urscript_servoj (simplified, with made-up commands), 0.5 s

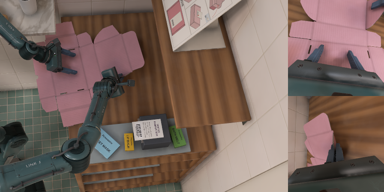R joints 79 6 -107 58 66 -28 79, 649 60 839, 55 43 -72, 2 -87 -50, 3. L joints 62 59 -106 108 -5 -35 91, 502 226 779, 75 -23 -63, -29 -96 0, 76. Torso joints 384. Base. Camera 316 -525 2156, 27 32 -91, 90 -43 11
right: servoj([1.3829, 0.1051, -1.8676, 1.0177, 1.1585, -0.4917, 1.3705])
right: rq_move(248)
left: servoj([1.0894, 1.0215, -1.8453, 1.8824, -0.0883, -0.6184, 1.5880])
left: rq_move(78)
set_torso([0.384])
set_base([0.000, 0.000, 0.0000])

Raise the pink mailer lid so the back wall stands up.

right: servoj([1.4918, 0.2659, -1.8182, 1.2949, 1.6130, -0.5515, 0.5389])
right: rq_move(243)
left: servoj([1.0891, 1.0158, -1.8551, 1.8685, -0.0690, -0.6088, 1.5830])
set_torso([0.382])
